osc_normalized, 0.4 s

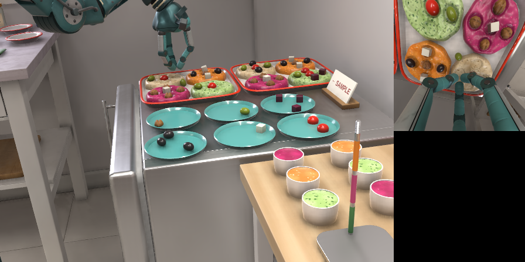R 383 422 909, 0 0 -100, -100 1 0, 6, tips 0 -11 153, 10 6 152, -10 6 152. Base. Camera 601 -752 1235, -14 90 -41, 99 11 -8

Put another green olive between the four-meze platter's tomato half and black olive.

[0.101, -0.112, -0.014, 0.002, 0.000, -0.382, 0.67, 0.000, -0.018, 0.000, 0.014, 0.008, 0.001, -0.013, 0.008, 0.000, 0.000, 0.000, 0.000]
